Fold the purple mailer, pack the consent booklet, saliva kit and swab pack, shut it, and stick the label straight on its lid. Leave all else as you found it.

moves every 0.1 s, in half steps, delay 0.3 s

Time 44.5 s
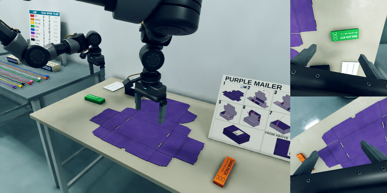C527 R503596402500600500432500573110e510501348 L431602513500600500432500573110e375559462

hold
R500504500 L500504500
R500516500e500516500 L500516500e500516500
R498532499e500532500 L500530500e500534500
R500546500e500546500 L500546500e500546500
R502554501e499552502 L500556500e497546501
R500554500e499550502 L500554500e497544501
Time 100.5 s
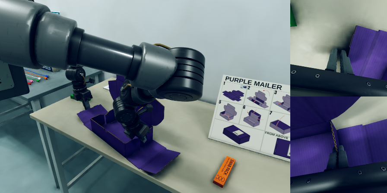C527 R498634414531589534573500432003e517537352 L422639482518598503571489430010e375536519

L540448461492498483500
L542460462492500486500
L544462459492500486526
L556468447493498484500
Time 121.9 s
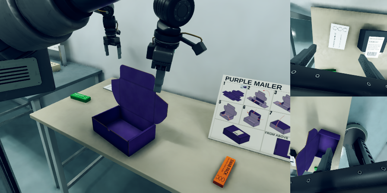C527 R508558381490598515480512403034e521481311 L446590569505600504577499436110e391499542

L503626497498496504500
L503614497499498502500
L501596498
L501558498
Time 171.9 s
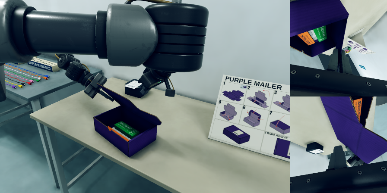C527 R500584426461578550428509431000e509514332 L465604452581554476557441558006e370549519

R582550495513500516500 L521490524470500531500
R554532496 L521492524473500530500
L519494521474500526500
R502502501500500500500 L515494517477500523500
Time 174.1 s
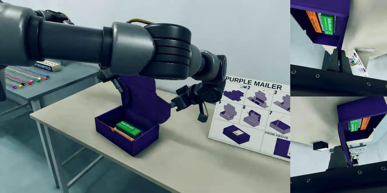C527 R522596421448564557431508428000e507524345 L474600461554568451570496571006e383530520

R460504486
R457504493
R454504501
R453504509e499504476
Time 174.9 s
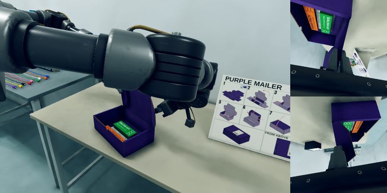C527 R509598416448565556433511426000e508525329 L473600461554568450571496570008e382530520

L503500497
hold
hold
R510496498503514499500
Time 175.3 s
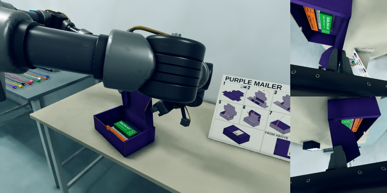C527 R506598417448564556434510426000e508525328 L473600461554568450570496571008e383530520

R521492491505526498500
R525494480505522498500
R520496473503510499500
R507500473
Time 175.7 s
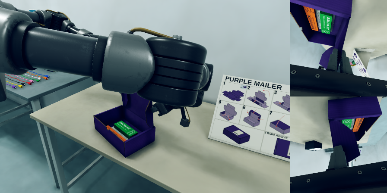C527 R507598417452564559430512430000e508526327 L473600461554568450571496571008e383530520

R492502477
R478504486
R467504495
R462504504
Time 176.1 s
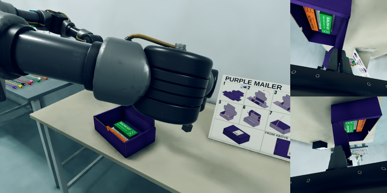C527 R510597412457564564425513435000e507527318 L474600460554568450571496571008e383530520

R462504513
R466502519
R472502521
R477500519
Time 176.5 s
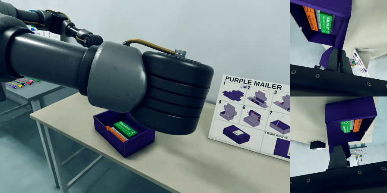C527 R504598411457564564425513436000e506528314 L473600460554568450571496570008e383530520

R481500514
R488500508
hold
hold
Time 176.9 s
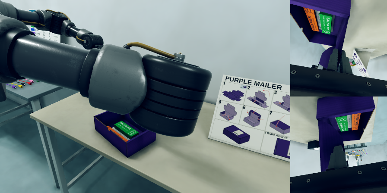C527 R499598415457564564425513435000e506530315 L474600461554568451570496571007e383530520

hold
R493506495499496497500 L495504491508500492500
R490512487499492493500 L486506486516502483500
R485518483503494488500 L482510482522504479500e485510505
R483520482505498487500 L482512482523504477500
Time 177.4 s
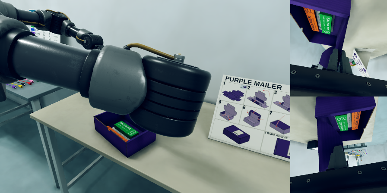C527 R498598416457564564425513436000e506530315 L473600461554568451570496571007e383530520

R483522484507500488500 L482516482523504477500
R483524484507500488500 L482516482522502479500
R486524488508502486500 L483518482520500478500
R486526488508502486500 L485518483520500478500
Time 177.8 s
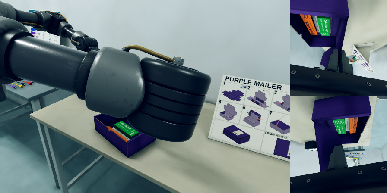C527 R495601413459566563428519433000e506531312 L471600458563566459570476567006e380532521

R488526488507502488500 L485520483520500478500
R488528488507500488500e492512482 L485522483521500476500
R489530491507500488500 L487522484521500476500
R490530492507502488500 L486524486522500479500e480558481
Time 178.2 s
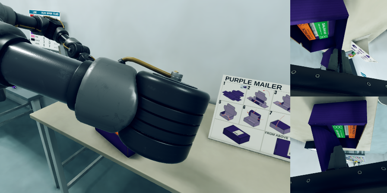C527 R492606410466566567430529435000e504534307 L467603455573561468565454561006e375539521

R490530492508502486500 L486524486522500479500e481558477
R496524488507502488500 L488524486519500480500
R517490470 L493518491512500486500
R534448455498502499500
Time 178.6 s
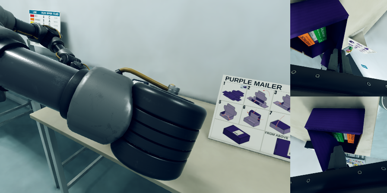C527 R489612407472566570433538437000e502538303 L464606452582552477555435552006e370550518

R532412470488502504500
R516398493480504507500
R505392515475504509500
R496396524473504508540e528420548 L499504502
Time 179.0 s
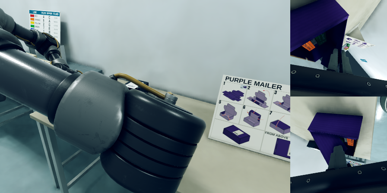C527 R492611402477566572434544439000e500536297 L462608450588544482548425545006e367558515

R476416542474504506540
R453446561475504503540
R436478577478504500540
R429498583482504497532
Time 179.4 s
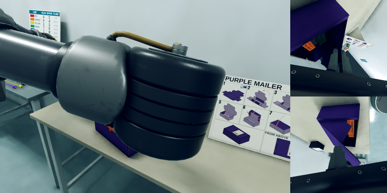C527 R494590403475575562430531435000e504521300 L462608450588544482548425545006e367558515

R425508582482502497500
R423508583484502496500e498484642
R423508583484502496500
R429510577484502496500
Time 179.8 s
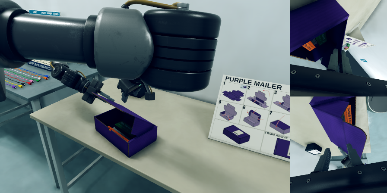C527 R482583417477583550428520434049e509515322 L462608450588544482548425545006e367558515

R455504551
hold
hold
hold
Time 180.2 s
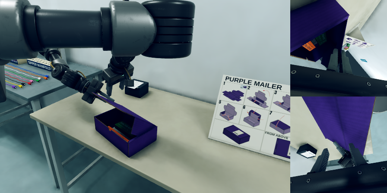C527 R467585433480589541428515432052e507512350 L462608450588544482548425545006e367558515

hold
hold
R498502504
R501502503
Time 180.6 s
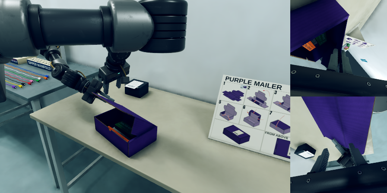C527 R465585435480590540428514432052e505512354 L462608450588545481548425545006e367558515

hold
hold
hold
R485512483500498500500 L499506502
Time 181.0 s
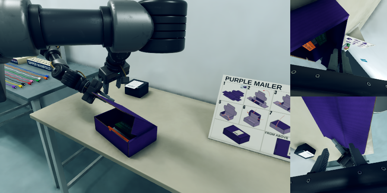C527 R464585436480590540428514432052e505512355 L462608450588544481548425545006e367558515

R474524468500496500506 L499506502500498500500
R473536467
R481542479500500500509
R488550488501500498500
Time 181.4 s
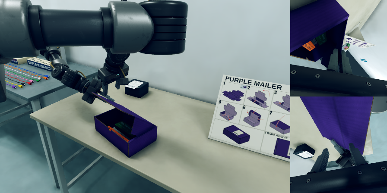C527 R463587433480590539428514432052e506513354 L462608450588544481548425545006e367558515

R496552494505500493500 L503498503500500500500
R504552500509500489500e496538494 L500496500501500498500
R508550506512500486500 L497496497502500496500
R515546511516500483500 L496500494502500494500
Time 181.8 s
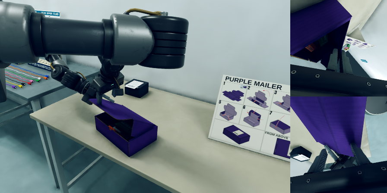C527 R459595430481589541429516432062e506519352 L462610450588545482548424545008e367559515

R517540516519500480492 L494502493502500494500
R519532517520500478500 L495502491503502493500
R517522516519502480486 L495504491503502493500
R514518514516502483500 L493506491505502493500
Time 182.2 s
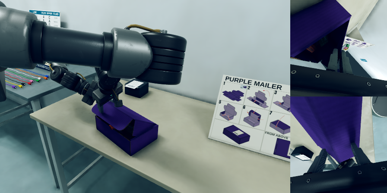C527 R461604431489587548431528433063e505527350 L462610451589543484545422542007e366560514

R510518513512500486494 L495506491506502492500
R507520509512500488500 L494508489506502490500
R503520503512500488500 L494508489506502490500
R500518500512500488500 L494508489506502490500
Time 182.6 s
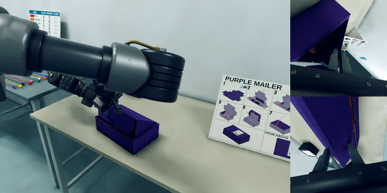C527 R463608433499581558435544438044e504535346 L462611450591540487542418539006e365564512

R498516499511502489500 L494508489506502490500
R498518499510502491500 L494510489509502489500
R498518499509500493500 L496510490508502490500
R500512500 L497506492505502493490
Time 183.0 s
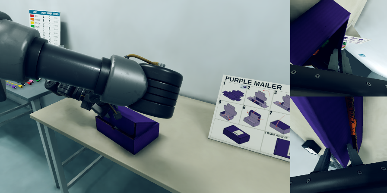C527 R463611433505577564440553441043e503542342 L461613449593534489536413533006e363569508

R502506501503500497500
R501502503
L498500495
hold
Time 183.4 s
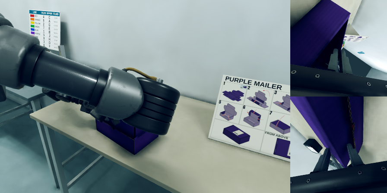C527 R462614433508573567442558443044e501548338 L460615449595529491531409528006e362573505

R501502503500500500500
hold
hold
R505502483500490500511 L498500495497502501518
R506500464500482500500e509484452
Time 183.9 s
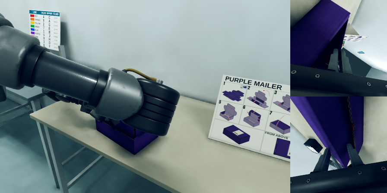C527 R462614432509573567442559444043e501549338 L460615449595529491530409528006e362574505

R507500468500484500500e509486458
Re505492483 L494498500498502499500
R501500498 L465488505e477492514
L431478510e450488522
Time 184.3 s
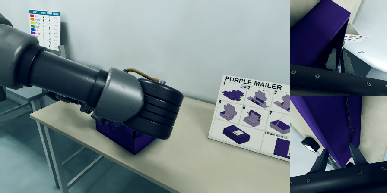C527 R463614428504573568446559439054e502547333 L460615448595529490531409528020e362573505

L409472510e430490523
R498504499499500502508 L414474510e430490518
R494514493489500511500 L444484505
R488526486477500519511 L478494502
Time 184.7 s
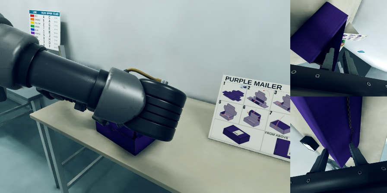C527 R463614427502573568447559438054e502546331 L451612449595529489531409529024e357572507

R488532486470500525500
R490534487468500526504
R491530490470500525500
R493528491470500525500
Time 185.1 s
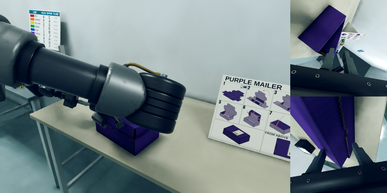C527 R462617426496579561443548434068e503544334 L441609450595529489531409529024e347571510

R494520493471500523500e501478546
R499510497474500522500
R500504500483500515500
R500498500
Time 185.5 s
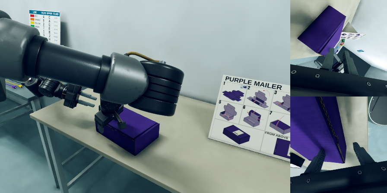C527 R460623424481588544436523426073e503541342 L441609450595529489531409529024e347571510

R500486500
R500472500
R500474500
hold
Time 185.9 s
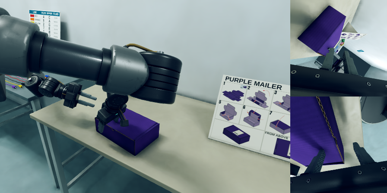C527 R460623423474590535435511425073e503537347 L441609450595529489531409529024e347571510

hold
hold
R523464492 L515496547505490498506
R548432483 L528492594510478496500
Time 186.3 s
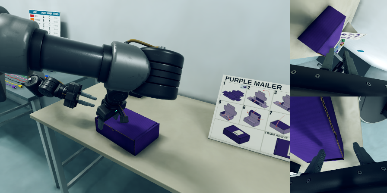C527 R460619423474590535435511425072e504535347 L441609450595529489531409529024e347571510

R581436471 L536488623512474496500e499472519
R602468462 L535490620512474496500e503472519
R618484456 L536490621512474496500e507476516
R622488455 L535490619512472496500e508484512
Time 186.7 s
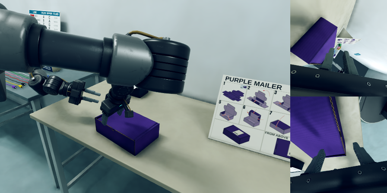C527 R466611421474590535435511425072e506530344 L445608462596527499527408527030e346569511

R622486455 L535488620513472495500e511486509
R620486456 L533490620513474495500e515488506
R618486456 L533490620510474496500e517488505
R612486460 L535492620512472496500e521494502
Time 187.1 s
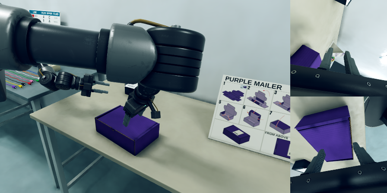C527 R490607413474590535435511425072e508523332 L453606487595524519519405524030e347564515

R573490474 L535490619512472496500e526496500
L531490608510474496500e529496499
R503502499 L518492570507484499500e518498499
R497500501 L506496528e507500499
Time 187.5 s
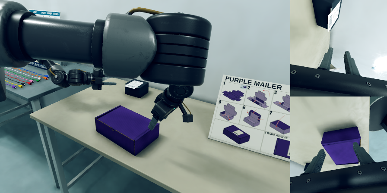C527 R513604404474590535435511425072e509518326 L460604512591518539512402518030e351562516

Le503502499
hold
hold
hold
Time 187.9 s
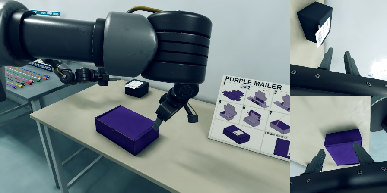C527 R515604404474590535435511425072e509517326 L463603524587515547509402515030e354561516

L509536504500500500496
L517572507
L522588509
L525580513500498500500
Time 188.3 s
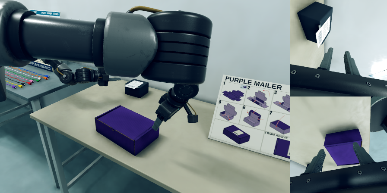C527 R515604404474590535435511425072e509517326 L463603524587515548509402515030e354561516

L527556513e539528469
L529530514
L532510517
L530506517
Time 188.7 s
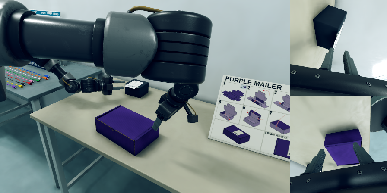C527 R515604404474590535435511425072e509517326 L468620526586515548509401515026e360570509

L519502512
hold
hold
L500498500500500500474
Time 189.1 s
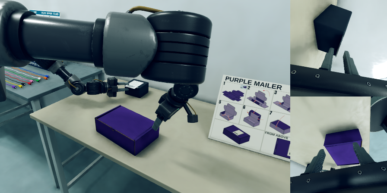C527 R514604404474590535435511425072e509517326 L474622529586515548509401515026e367572505

L500500500
L500500500
hold
hold
hold
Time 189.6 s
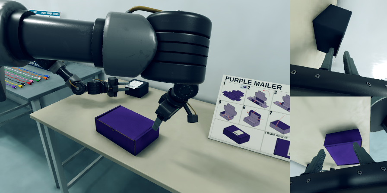C527 R514604404474590535435511425072e509517326 L474622530586515548509401515022e367572505

hold
hold
hold
hold
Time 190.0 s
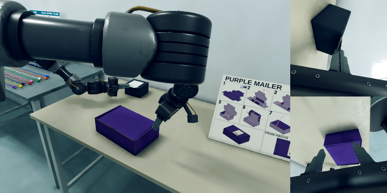C527 R514604403474590535435511425072e509517326 L475621530586514549508401514000e368572505

L499504497
L494492489
L489478480
L485466474
L485456479
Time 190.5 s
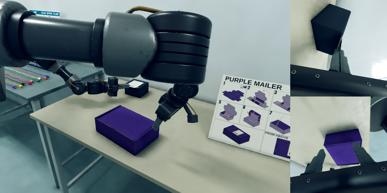C527 R514604404474590535435511425072e509517326 L474621530586514548508401514000e367572505

L487442479
L489426480e482462534
L491418481e484458534
L490418483e483460530
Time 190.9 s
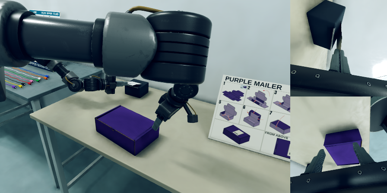C527 R514604404474590535435511425072e509517326 L472614525586515548509402515000e364569509

L492446488
L498478495
hold
hold
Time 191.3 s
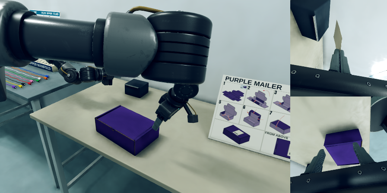C527 R515604404474590535435511425072e509517326 L469598521586515548509402515000e360561515

L500500500
R498502506498500499460 L499498491
R487512536495498502460 L504500450500504500500
R475524570493498506460 L510502402500506500500
